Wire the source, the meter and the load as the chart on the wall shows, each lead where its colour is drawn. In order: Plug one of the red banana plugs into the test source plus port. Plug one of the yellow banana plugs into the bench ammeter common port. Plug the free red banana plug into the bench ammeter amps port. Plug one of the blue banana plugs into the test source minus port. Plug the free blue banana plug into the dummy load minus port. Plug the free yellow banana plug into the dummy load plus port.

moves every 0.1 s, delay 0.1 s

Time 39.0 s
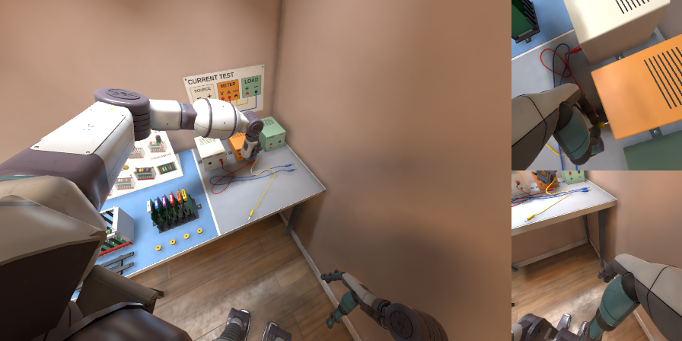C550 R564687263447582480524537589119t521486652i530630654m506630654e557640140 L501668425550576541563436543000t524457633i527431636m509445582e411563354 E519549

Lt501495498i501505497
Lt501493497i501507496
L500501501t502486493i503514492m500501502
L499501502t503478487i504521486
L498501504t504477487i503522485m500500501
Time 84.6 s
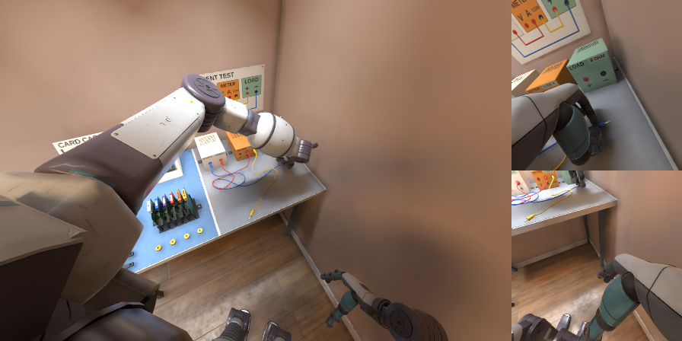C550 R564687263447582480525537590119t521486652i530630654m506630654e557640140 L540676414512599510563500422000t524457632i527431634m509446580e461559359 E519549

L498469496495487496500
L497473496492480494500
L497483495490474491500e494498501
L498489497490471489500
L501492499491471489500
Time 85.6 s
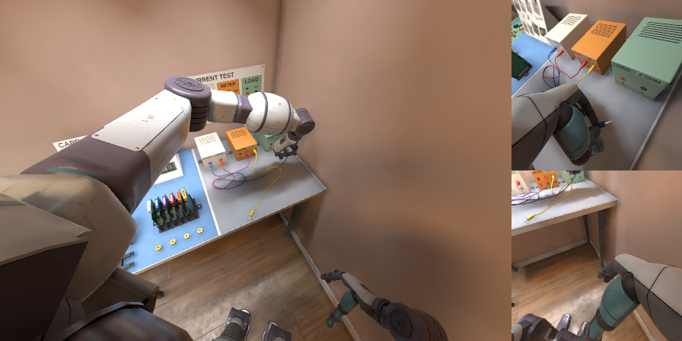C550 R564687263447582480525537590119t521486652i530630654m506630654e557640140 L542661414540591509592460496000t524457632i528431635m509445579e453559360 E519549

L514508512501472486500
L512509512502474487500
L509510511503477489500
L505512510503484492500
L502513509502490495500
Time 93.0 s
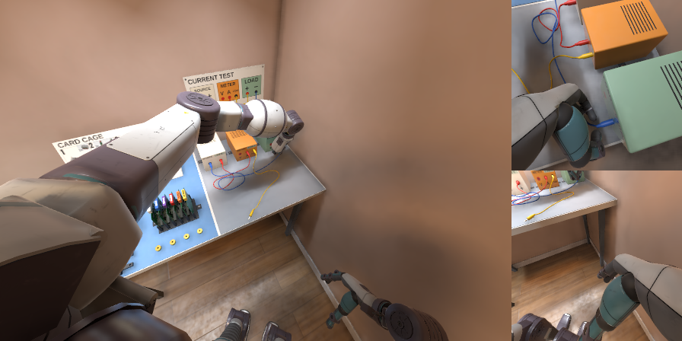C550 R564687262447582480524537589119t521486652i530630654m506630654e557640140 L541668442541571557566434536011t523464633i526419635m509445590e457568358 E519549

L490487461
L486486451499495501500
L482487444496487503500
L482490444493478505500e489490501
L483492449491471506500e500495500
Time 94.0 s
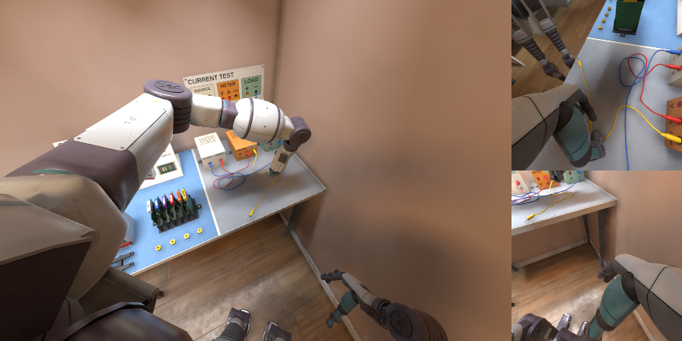C550 R564687263447582480524537589119t521486652i530630654m506630654e557640140 L523659393495585553530451582010t524464633i526420635m509446593e439561359 E519549

L478500457487466499500
L478502460488466498500
L478503462488466496500
L477504464489466494500e448511485
L477505466490466493500e444509481
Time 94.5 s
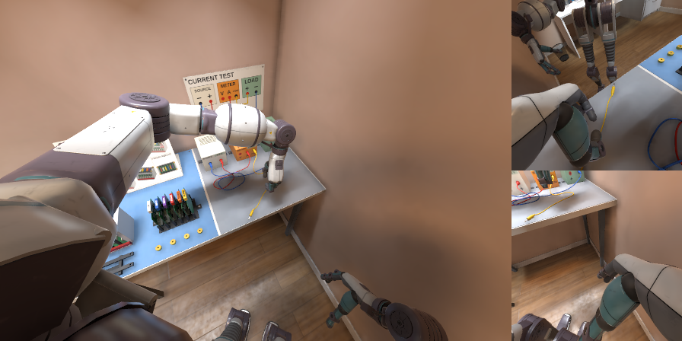C550 R564687263447582480524537589119t521486652i530630654m506630654e557640140 L510660369473594523473470591010t524464633i526420635m509446593e421568355 E519549

L479506469490466492500e442510476
L480507472491466491500e440510472
L482508476493467490500e442508469
L485509481495470490500e448506468
L488509485496476491500e459504472
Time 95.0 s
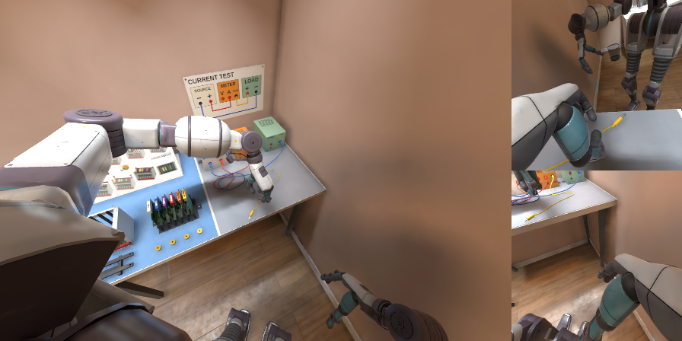C550 R564687262447582480524537589119t521486652i530630654m506630654e557640140 L500663351482598493421490560010t524464633i526420635m509446593e391572342 E519549

L490513488497483494500
L494512492499490496500
L498505497500496498500
L500501500
hold
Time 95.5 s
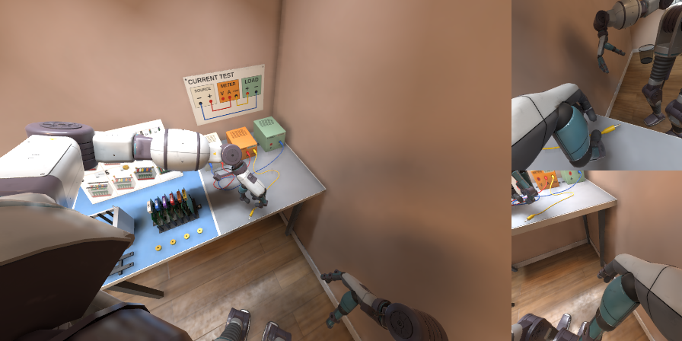C550 R564687263447582480525537590119t521486652i530630654m506630654e557640140 L496668346494599486407500536010t524464633i526420635m509446593e378574333 E519549

hold
L500508496500498500500
L500515492500495500500
L499518491500495500500
L499517492500495500500
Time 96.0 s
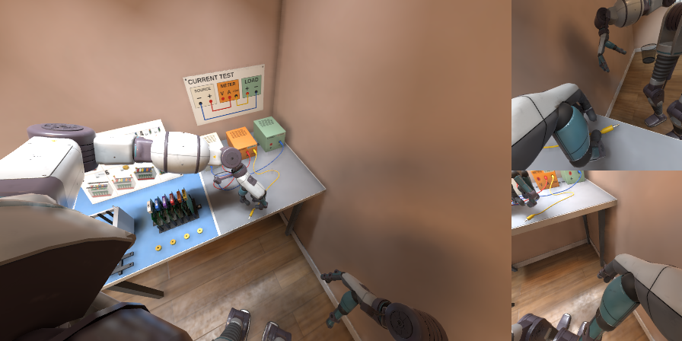C550 R564687262447582480524537589119t521486652i530630654m506630654e557640140 L496672344495599486406500533010t524464633i526420635m509446593e377575332 E519549

L500518495
L500517498
L500513500
L500510500
L500507500
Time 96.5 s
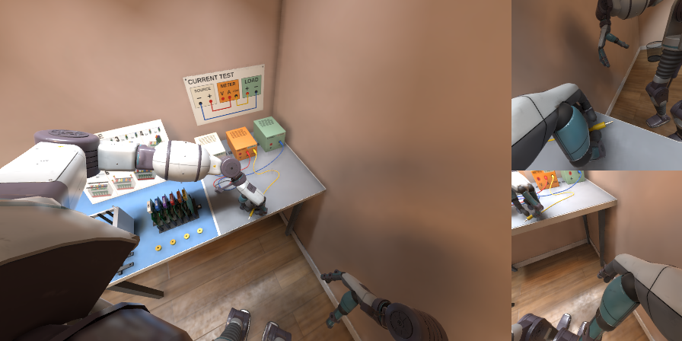C550 R564687263447582480524537589119t521486652i530630654m506630654e557640140 L496680342495599485404500529010t524464633i526420635m509446593e378579331 E519549

L500504500t500499500i500502500
Lt500496501i500504501
L499504500500500500500
L499504500i500504501
Lt500498500i500505500
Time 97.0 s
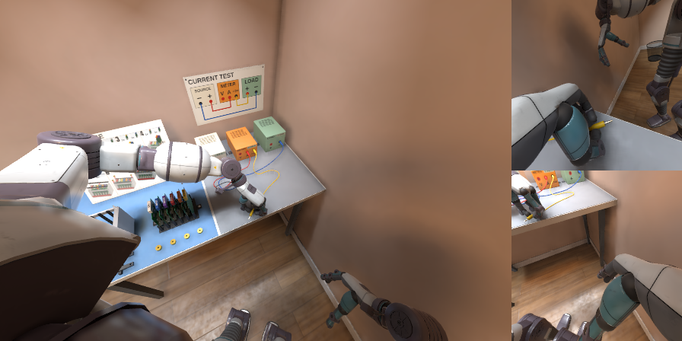C550 R564687263447582480524537589119t521486652i530630654m506630654e557640140 L496681342496599486404500529006t524461633i526423635m509446593e378580331 E519549

hold
Lt500498501i500505501
Lt500498501i500504501
Lt500497501i500504501
Lt500501500i500500501
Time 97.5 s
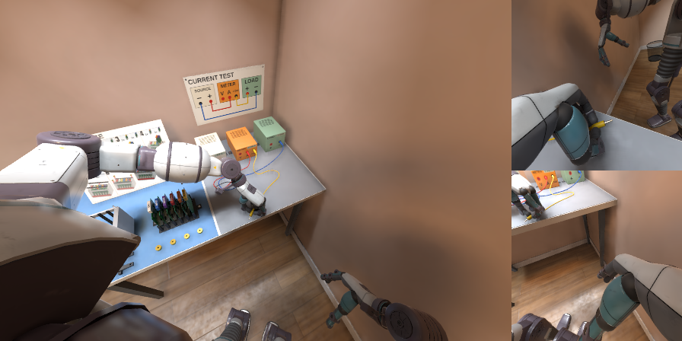C550 R564687263447582480524537589119t521486652i530630654m506630654e557640140 L496681342496599486404500529000t524458633i527429635m509446593e378580331 E519549

Lt500499499i500502499m500500499
Lt501497499i501504498m500500496
Lt501495499i501505498
Lm500500496
Lt501495499m500500496
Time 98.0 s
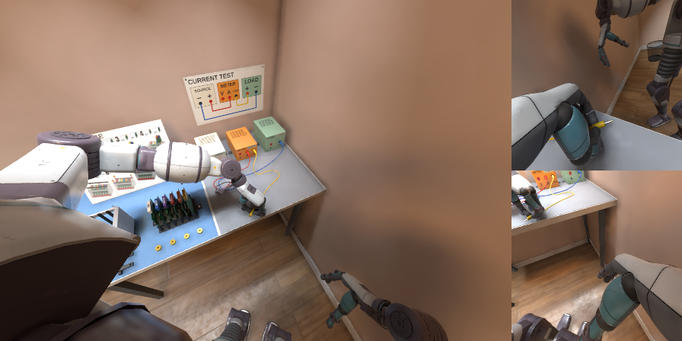C550 R564687263447582480524537589119t521486652i530630654m506630654e557640140 L496681342496599486404500529000t524457632i528431634m509446590e378580331 E519549

Li501505498m500500496
Lm500500496
L499503500
L499498500500500500500m500500496
L500492500
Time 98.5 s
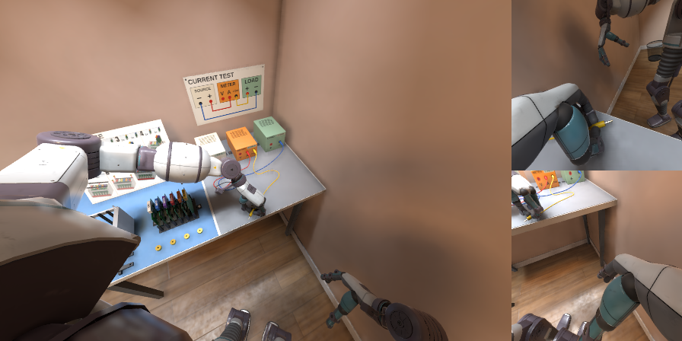C550 R564687263447582480524537589119t521486652i530630654m506630654e557640140 L496681342496599486404500529000t525457632i528431634m509446584e378580331 E519549

L501484502t500495498m500500496
L504478506500501500500
L510474516501505501500i501506498m500499498
L517472526502512503500t500496499i500504499m500498499
L521477530503521506500t501497499i500503499e542491531
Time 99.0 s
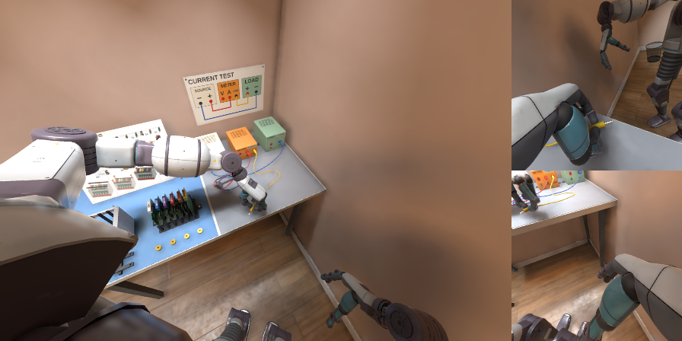C550 R564687263447582480525537590119t521486652i530630654m506630654e557640140 L498672346495599487405500532000t524457632i528431635m509446579e379577333 E519549

L522484530504528508500t501498500m500500501e553491535
L522489530506532508500t501497499
L522491531507533508500t501496499i501504498
L522492532509533507500t501495498
L522494533510532505500t501494498i501505498m500499499
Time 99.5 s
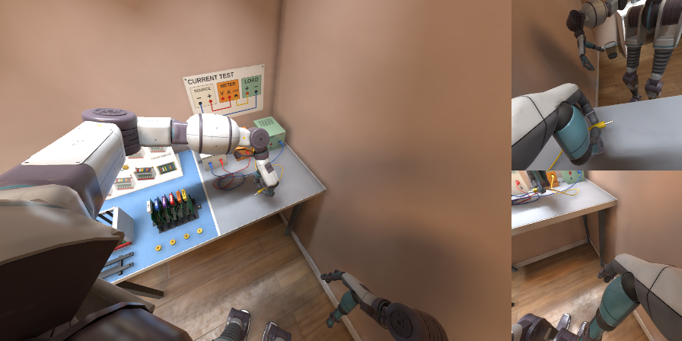C550 R564687263447582480524537589119t521486652i530630654m506630654e557640140 L508664362481598503433485573000t524457633i527431635m509445580e404573349 E519549

L522496534510532504500i501506497
L522498535510533504500
L521499536510533502500t501494498i501507497
L520501536511532501500
L519501536511532499500e529489506
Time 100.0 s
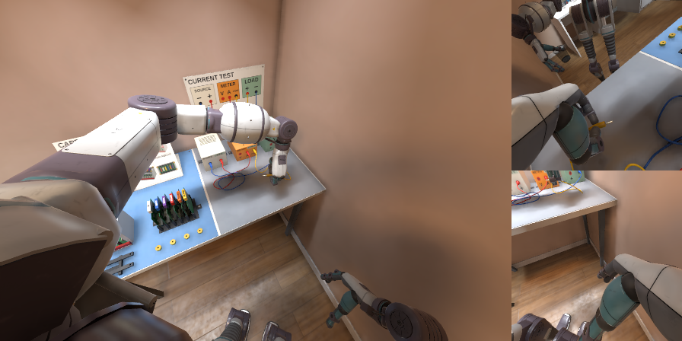C550 R564687263447582480524537589119t521486652i530630654m506630654e557640140 L520661382486594531487467594000t524457633i527431636m509444579e430568357 E519549

L517503535511533498500
L515504535511533497500
L514506533510533496500
L512507532509532494500
L510507529508532493500
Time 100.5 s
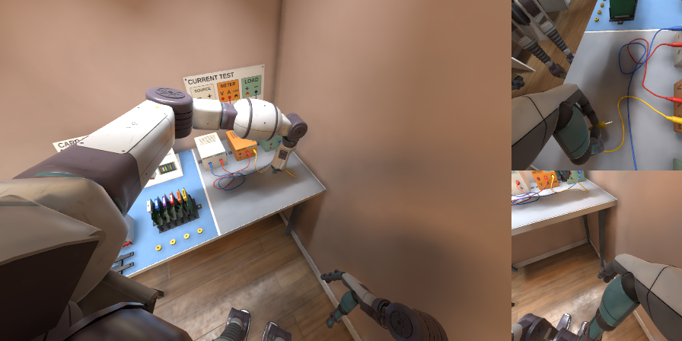C550 R564687263447582480524537589119t521486652i530630654m506630654e557640140 L530663402515586548538450578000t524457633i527431636m509444579e440565359 E519549

L507508526507530493500
L505509524506526494500
L503512521504519495500
L502512517502512496500
L500508510501506498500
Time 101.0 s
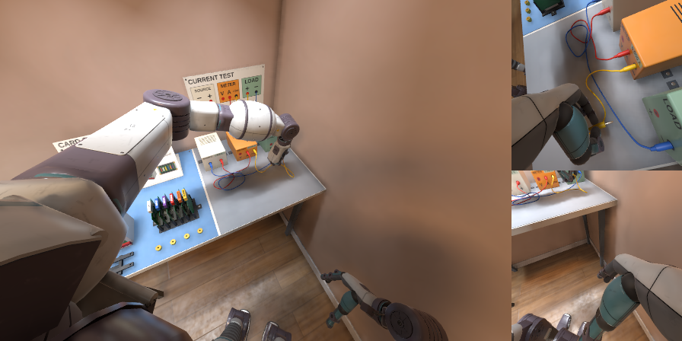C550 R564687263447582480525537589119t521486652i530630654m506630654e557640140 L536666415545578542562438548000t524457633i527431636m509444579e438567358 E519549

L500503503
hold
L500501499501500500500
hold
hold
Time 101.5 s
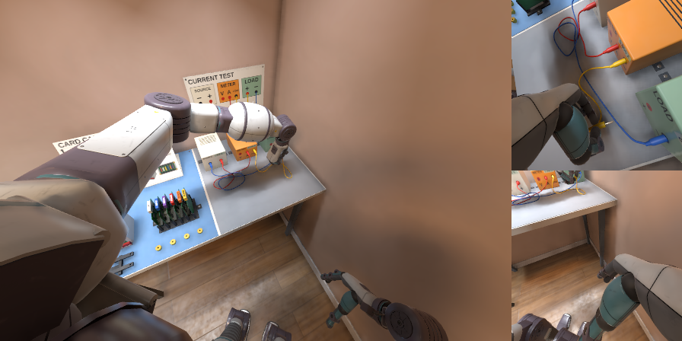C550 R564687263447582480525537589119t521486652i530630654m506630654e557640140 L536669418550577540564436542000t524457633i527431636m509444579e437568358 E519549

L495497509494500498500
L490494518489500495500
L487493525487500494500
L486495526487500494500
L488495525489500495500
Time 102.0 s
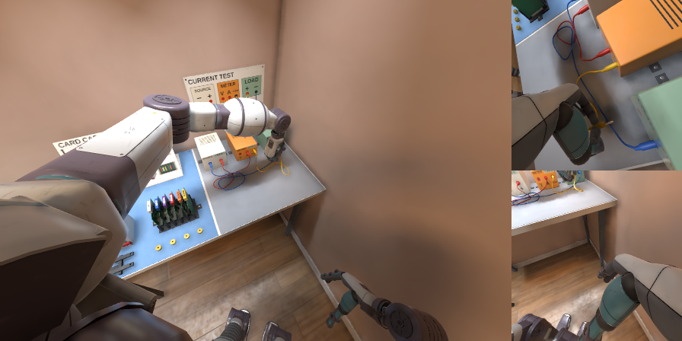C550 R564687263447582480525537590119t521486652i530630654m506630654e557640140 L533667424555578530561438550000t524457633i527431636m509444579e437570358 E519549

L490495522492500496500
L492497516496500498500
L494499511499500499500
L496500508500500500500
L497501506
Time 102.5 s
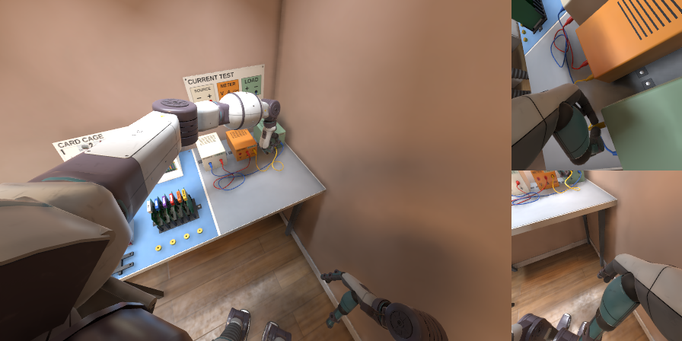C550 R564687263447582480524537589119t521486652i530630654m506630654e557640140 L528665434560578519557442557000t524457633i527431636m509444579e443572357 E519549

L499502504
L500503502
L501503501
L501504500501500501500
L501505500507498503500
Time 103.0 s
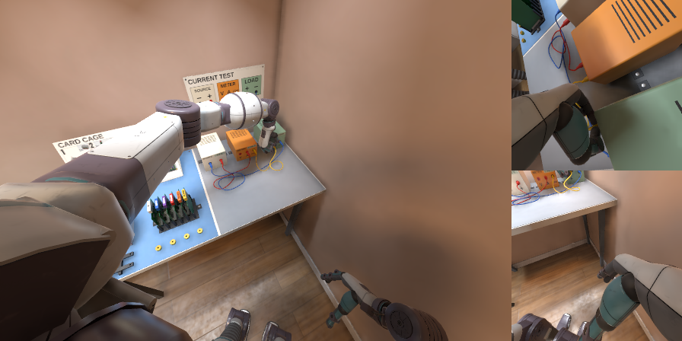C550 R564687263447582480524537589119t521486652i530630654m506630654e557640140 L527666436559578519557442558000t524457633i527431636m509444579e445572357 E519549

L501505500513497506500
L500505500516497507500
L500504501516497507500i501505497
L501503501510498505500i501506497
Lt502493497
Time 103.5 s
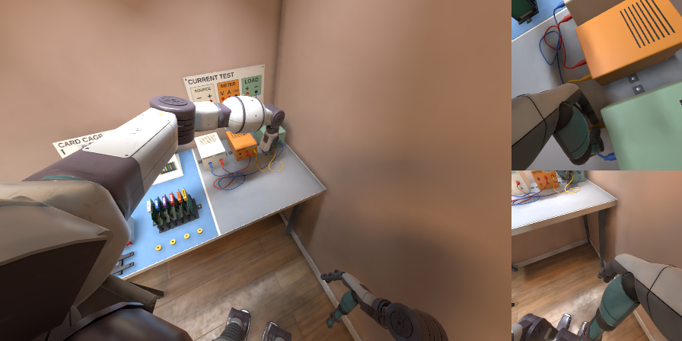C550 R564687263447582480524537589119t521486652i530630654m506630654e557640140 L527668437550577539561436547000t524457633i527431636m509444579e441570358 E519549

L500501500500499500500
hold
hold
L499500501t502491496i502508495m500501501
L499500502t503484492i503515491m500501502
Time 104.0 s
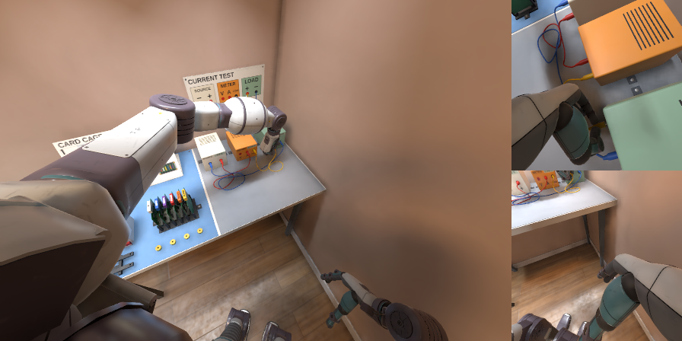C550 R564687263447582480524537589119t521486652i530630654m506630654e557640140 L527669437549577542562436546000t524456633i527431636m509444579e441569358 E519549

L499500503t504476487i505522485
L498500505m500499500
L497500507t504476486i504523485
L496501507m500500499
L496501506m500500499
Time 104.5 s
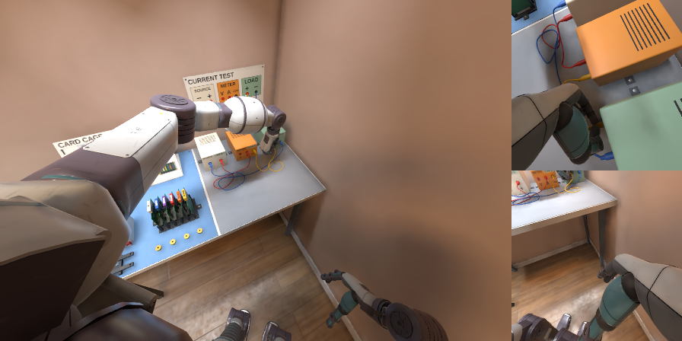C550 R564687263447582480524537590119t521486652i530630654m506630654e557640140 L526668439549577542562436546000t523455633i527432635m509444580e441569358 E519549

L496500508
L495500509
L495500510
L494501512
L495501510
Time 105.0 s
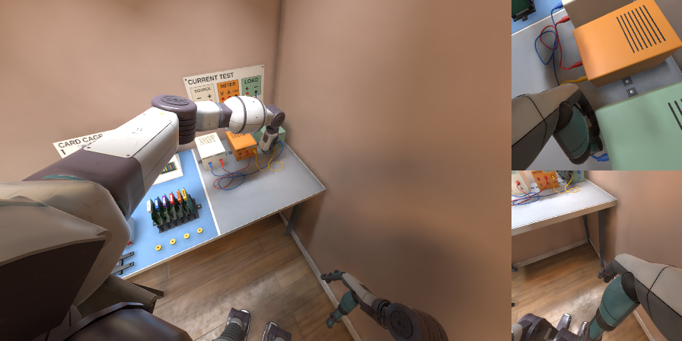C550 R564687263447582480524537590119t521486652i530630654m506630654e557640141 L525668441549577542562436546000t522455633i527432636m509444579e442570358 E519549

L495501510
hold
hold
L498501504t507479488i505522486
L500501500t506483491i504519489m500500499e500496501
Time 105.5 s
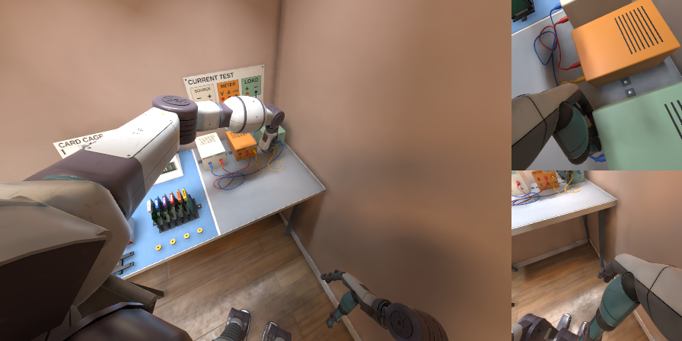C550 R564687263447582480524537590119t521486652i530630654m506630654e557640141 L525668442549577542562436546000t520454632i527431636m509444579e442570359 E519549

L501501498t506486493i503515491
L501501497t504491496i502510495
L502501495503500502500t500497498i500504498
L504501493508499504500t498500499i499500500m500500501
L507501489511498505500i500499500
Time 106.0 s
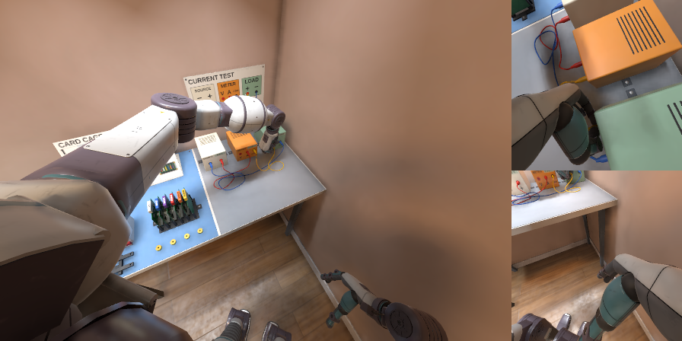C550 R564687263447582480524537589119t521486652i530630654m506630654e557640140 L525668440548576544562436545000t522456633i528432636m509444578e442568358 E519549

L509500488512498506500t499499499i500498500
L506499493509498504500t500501500
Lt500503500i499496500m500500501
L500500500t501506500i498491499m500501504
Lt502508500i498488499m500502509
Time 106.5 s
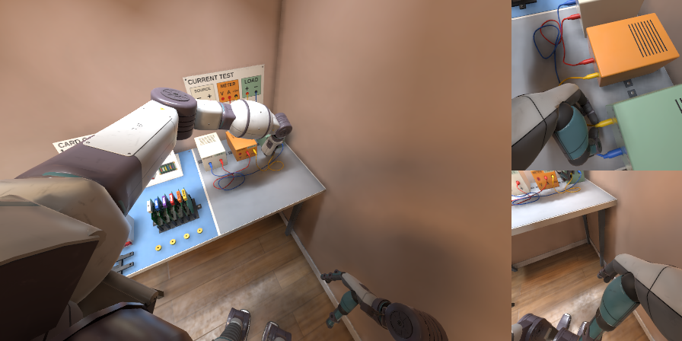C550 R564687263447582480524537589119t521486652i530630654m506630654e557640140 L527668437541571557566434536000t520457632i527429636m509444579e441566359 E519549

Lt503505501i499493500m500502509
Li500498500m500500507
L500497496m499500505
L499493488i500501500
L498486478t501499500m500500502
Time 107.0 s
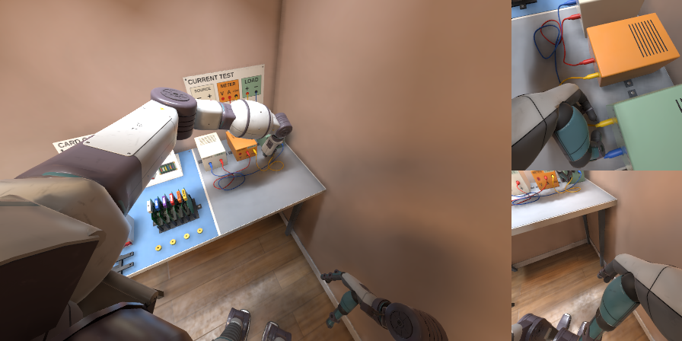C550 R564687263447582480524537589119t521486652i530630654m506630654e557640140 L527668436541572557566434536011t523464633i526420635m509446590e441566359 E519549

L498480468
L499475460
L499472455m500500501
L501469453e481478500
L502468453e485478500
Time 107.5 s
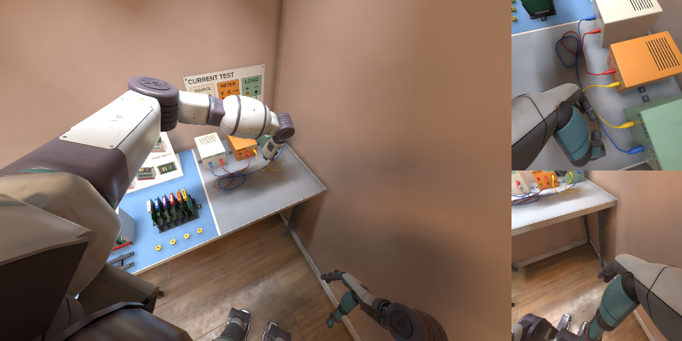C550 R564687263447582480524537589119t521486652i530630654m506630654e557640140 L527658421541571557565433536010t524463633i526420635m509446592e430558359 E519549

L503469455e489481500
L505472459
L506477466
L507483475
L505491485
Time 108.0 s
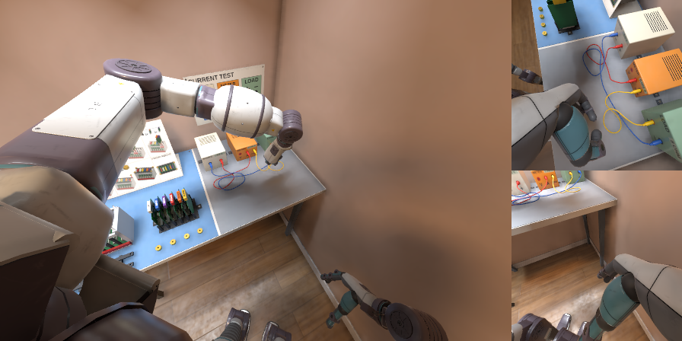C550 R564687263447582480524537589119t521486652i530630654m506630654e557640140 L529642397541571557565433536010t524463633i526420635m509446593e424548359 E519549

L503496494
hold
hold
hold
hold
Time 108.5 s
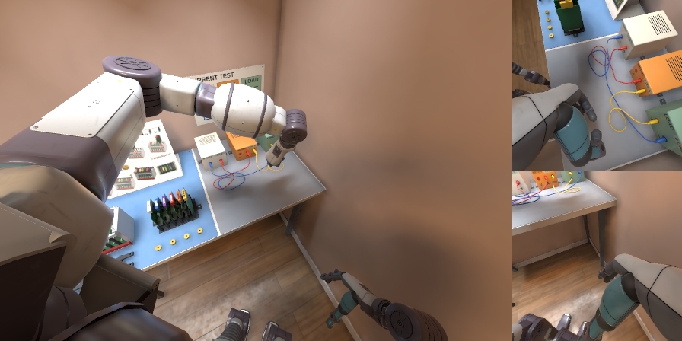C550 R564687263447582480524537589119t521486652i530630654m506630654e557640140 L530638391541572557566434536010t524463633i526420635m509446593e425547359 E519549

hold
hold
L500500500
hold
hold
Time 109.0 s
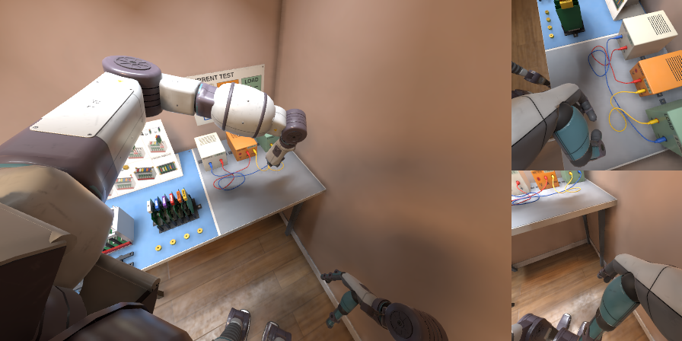C550 R564687263447582480524537589119t521486652i530630654m506630654e557640140 L530638391541572557566434536010t524463633i526420635m509446593e425547359 E519549

hold
hold
hold
hold
hold
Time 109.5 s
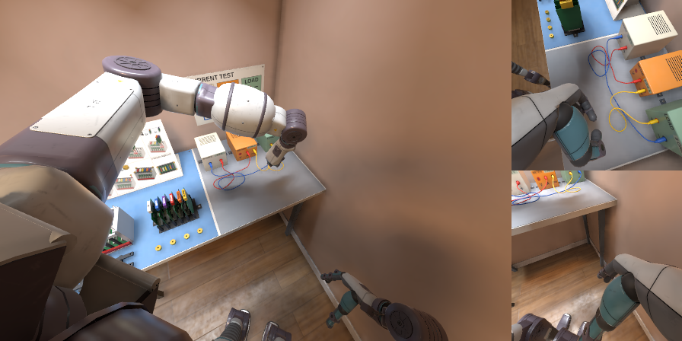C550 R564687263447582480524537589119t521486652i530630654m506630654e557640140 L530638391541572557565434536010t524463633i526420635m509446593e425547359 E519549

done
